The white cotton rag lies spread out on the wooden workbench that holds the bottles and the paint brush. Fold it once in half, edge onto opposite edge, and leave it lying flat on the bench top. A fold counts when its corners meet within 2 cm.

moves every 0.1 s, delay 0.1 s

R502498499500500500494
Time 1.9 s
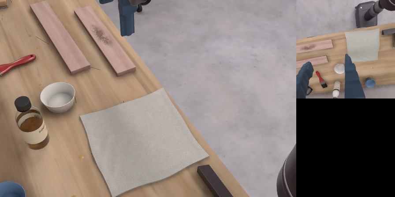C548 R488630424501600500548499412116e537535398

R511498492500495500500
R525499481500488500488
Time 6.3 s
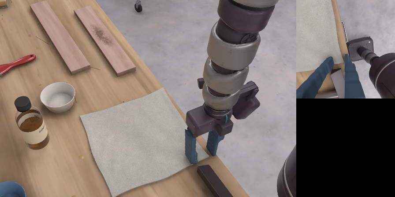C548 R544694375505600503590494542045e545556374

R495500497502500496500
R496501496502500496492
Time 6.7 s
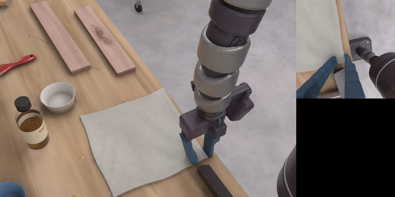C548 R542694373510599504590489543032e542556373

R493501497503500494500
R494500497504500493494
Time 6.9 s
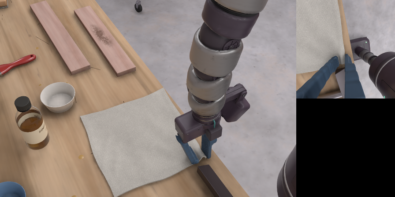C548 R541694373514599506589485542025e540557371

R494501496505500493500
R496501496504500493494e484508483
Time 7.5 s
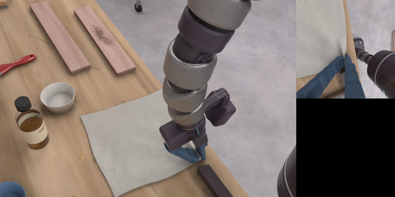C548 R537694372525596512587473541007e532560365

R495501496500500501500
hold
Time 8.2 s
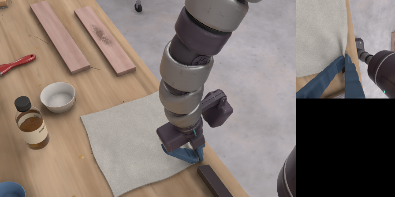C548 R536694371525596512587472542003e531561365

R481469488498501504500
R475466485498500504500
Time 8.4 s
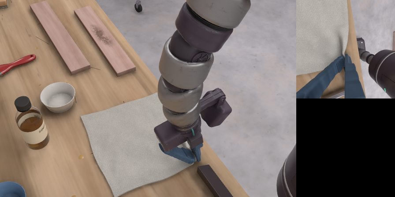C548 R533690369522597511588475541003e532559364

R468474482497500505500
R464483479497500505500
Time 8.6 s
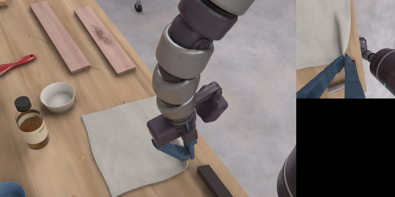C548 R526683366519598509588479542003e535553364

R463489478497500506500
R460494477497500507500
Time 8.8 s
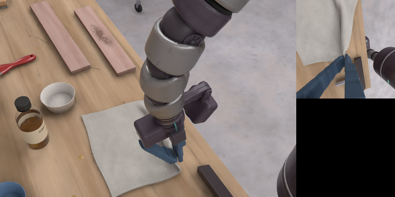C548 R518680361516598507589482542003e534551363

R461497477497500507500
R460501477497500508500
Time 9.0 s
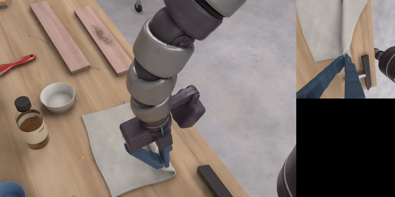C548 R509680356513599505590486542003e532551361

R464504479497500508500
R477502486498500506500
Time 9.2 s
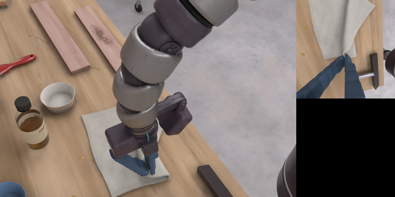C548 R501681352508600503590491543003e529553358

hold
hold
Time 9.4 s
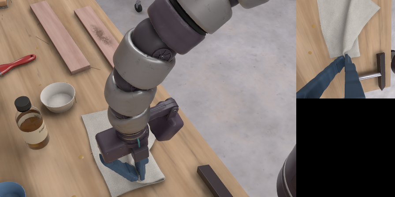C548 R496681349505600503590494543003e527555356

hold
hold
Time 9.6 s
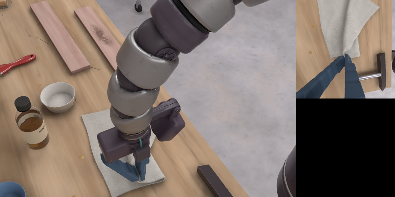C548 R497681350504600502590495543003e528555356

hold
hold
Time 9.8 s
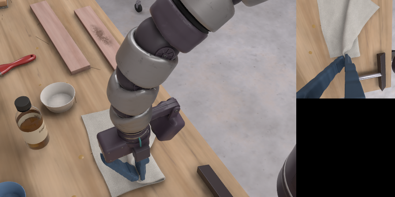C548 R496681350505600502590495543003e528555356

hold
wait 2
R499499499
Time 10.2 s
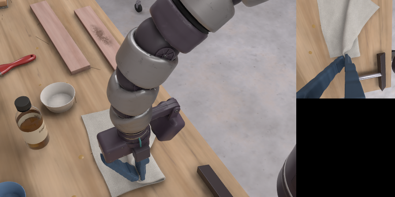C548 R496681350505600502590495543003e528555356

R497500498
R497507497
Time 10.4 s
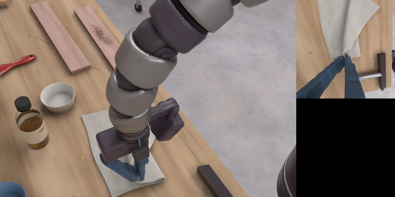C548 R496681349505600502590495543003e527555356

R498515497
R498517498
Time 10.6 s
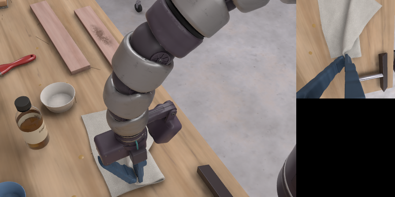C548 R495684349505600502590494543003e526557355

R498514499500500501514
R500507499500500501513
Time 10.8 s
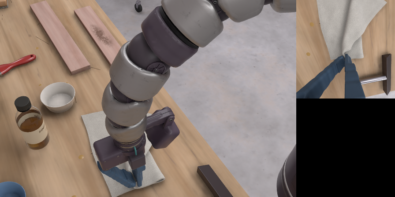C548 R494688349506600502590494543003e524560355

R501500499500500501524
R501495500
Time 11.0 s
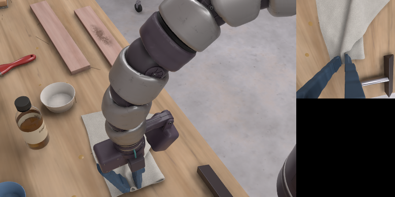C548 R494689348505600502590494543016e524562354

R501492502500499501513
R505482510
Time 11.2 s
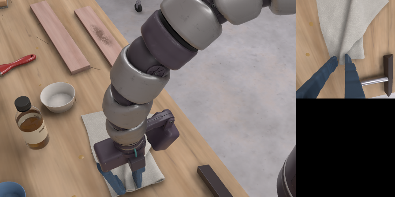C548 R494688349505600502590495543032e524561354

R509472520500499500504
R513473530
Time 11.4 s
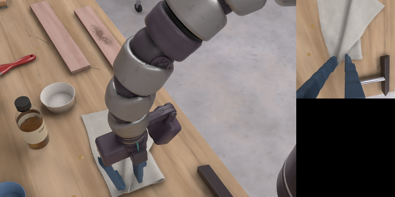C548 R495684351504600502590495543035e526559356

R516481537500499499503
R517487541501498499500
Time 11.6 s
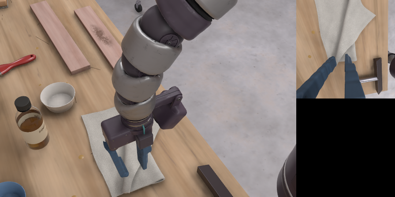C548 R498679358504600502590496544039e530554362

R517490541501498498504e511492529
R518493540e510495529
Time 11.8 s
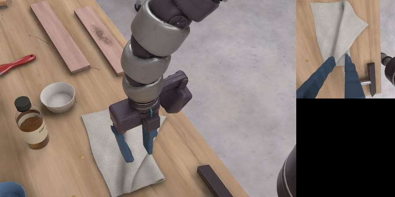C548 R502677368503600502589496546042e533551370

R517496541501499499504e511497529
R518497543501498499500
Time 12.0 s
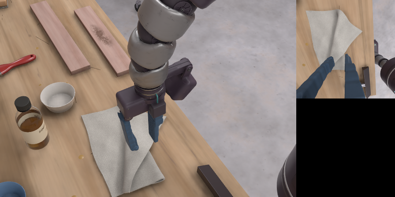C548 R505676376504600502589495546046e536549376

R517498542501498499503
R516499542501498499500
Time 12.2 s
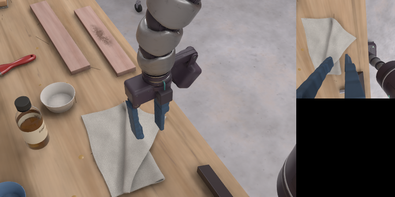C548 R509676385505600503588495548050e540549383

R517501541501498499504
R518504541
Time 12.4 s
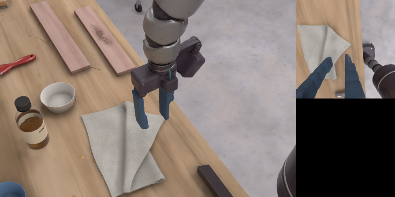C548 R513676394505600502587494549053e543549391

R516506537501499499500
R510503523
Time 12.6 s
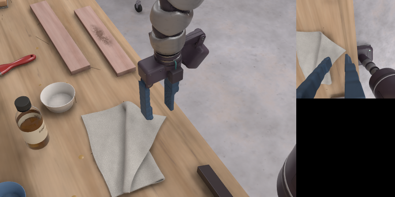C548 R517678403506600502586494550054e546550398

hold
hold
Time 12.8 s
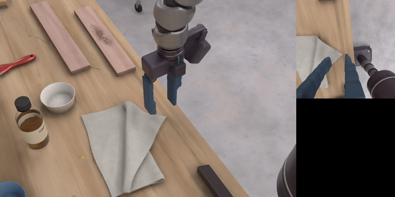C548 R518679407506600502586494550054e548552402

R501499499
R501501500
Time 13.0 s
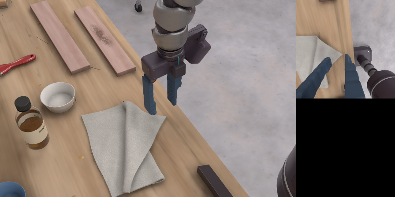C548 R518679407506600503586493550054e548552402

R502510499
R503521497
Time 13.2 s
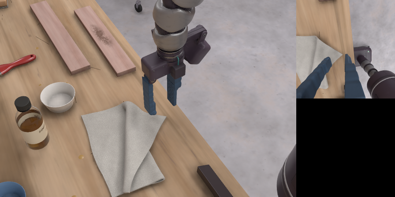C548 R518680407506600503586493550054e548552401

R502526497
R501524498
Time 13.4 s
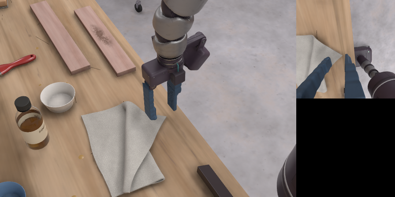C548 R518686406507600503586492550054e545556402

R502519499
R501513499
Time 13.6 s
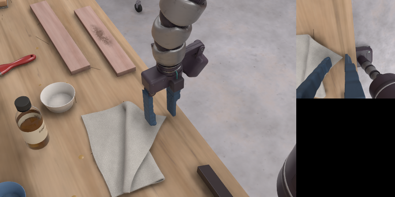C548 R518691406507600503586492550054e543560402

R499506498
R496501497500500501494
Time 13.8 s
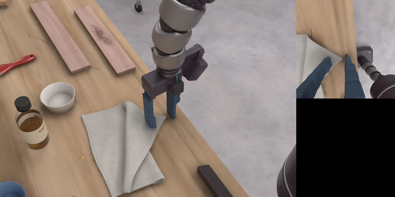C548 R518693406506600503586493550054e542562402

R495502496501500500500
R495501495502500498488
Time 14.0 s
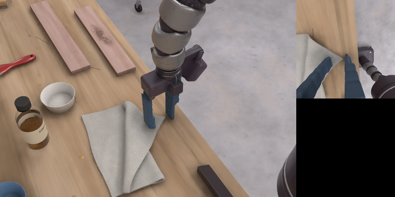C548 R517693405505600503586494550049e542563402

R496501496502500497500
R496500496502500497494
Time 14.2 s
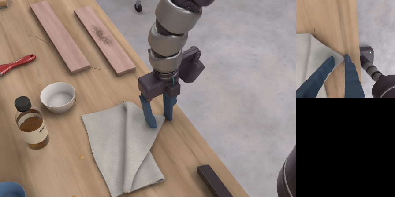C548 R516694404507600504586492550040e540563400

R495501496503500496500
R496500496504500495493
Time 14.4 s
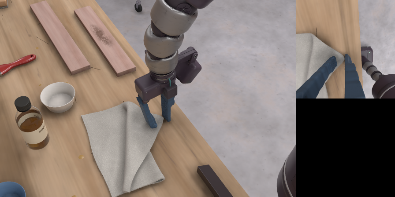C548 R514694404509599505586490550033e538564398

R496500495504500494500
R495500496505500493494
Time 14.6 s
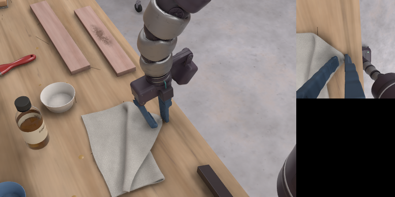C548 R513694403513599507585486550026e535565395

R495501496505500494500
R496501494504500495493
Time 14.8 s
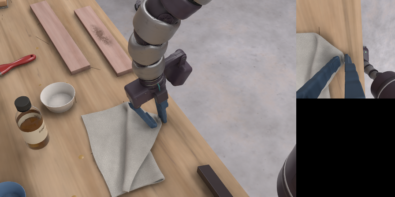C548 R512694403518598510584480549020e531566391

R495501495
R494500495501500499495
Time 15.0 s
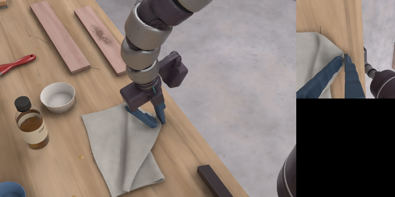C548 R511694402522597512584475549013e527568387

R494500495
R494500495500500502493
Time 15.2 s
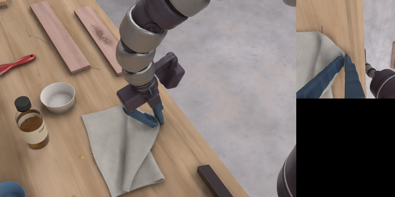C548 R509694401522597512584474548007e525569385

R496500496
hold
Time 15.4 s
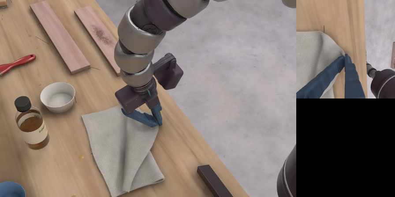C548 R509694400522597513584475549002e525569384

hold
hold
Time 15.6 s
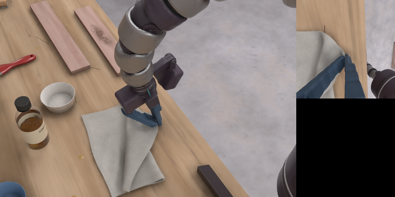C548 R508694400522597513584475549001e525569384

hold
R492485498498506503500
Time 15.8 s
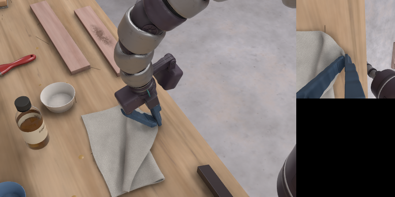C548 R508694400522597513584475549001e525569384

R483471497497512506500
R479469499497515508500
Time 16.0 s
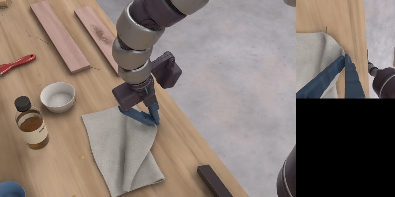C548 R505690400519598510587478544001e525568384

R479478498497516508500
R478484498497516508500
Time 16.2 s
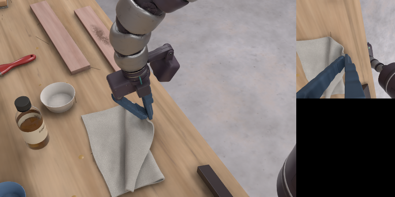C548 R500684400515599506593484534001e527563386

R477488498497516508500
R477490499498516508500
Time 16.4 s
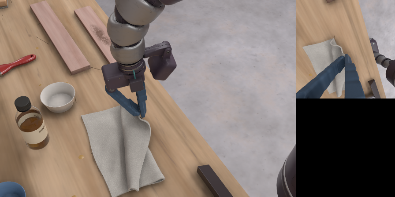C548 R495682399509600502597490523000e529561388

R477493498499516509500
R478495497499516509500
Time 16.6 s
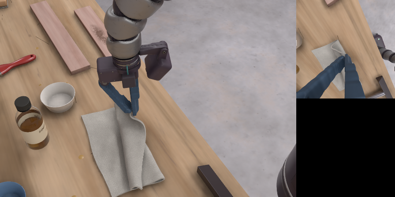C548 R489680399504600500599496510000e529561389

R479496497500516509500
R478497498501516509500
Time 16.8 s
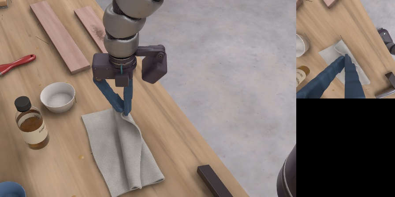C548 R484679399498600500600502498000e529561389

R478498498501516509500
R478500498501516509500
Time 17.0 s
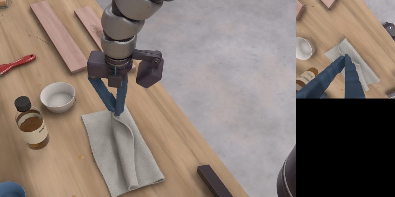C548 R479679399492600502599509486000e529561388

R477501498501516510500
R478502498502516510500
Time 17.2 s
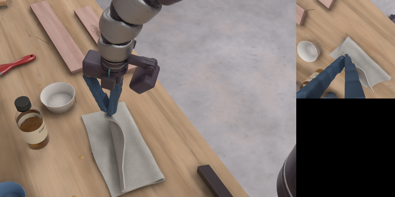C548 R474680398486599504595515474000e528561387

R479502498503515509500
R488500499502509505500
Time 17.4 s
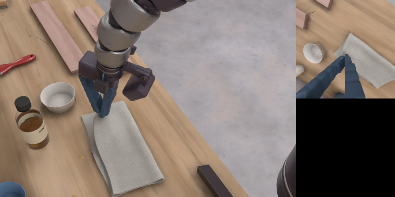C548 R469681398481598508590521463000e527562385

R495498499
R500497500500500502500
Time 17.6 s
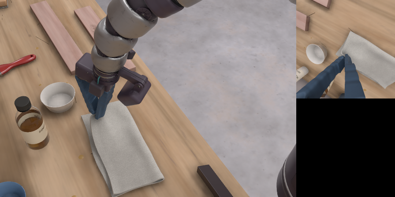C548 R466681398479597511588524458000e525563382

hold
R502498500
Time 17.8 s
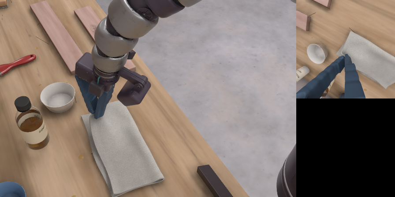C548 R466681398478597511588525459000e526563382

hold
hold
hold
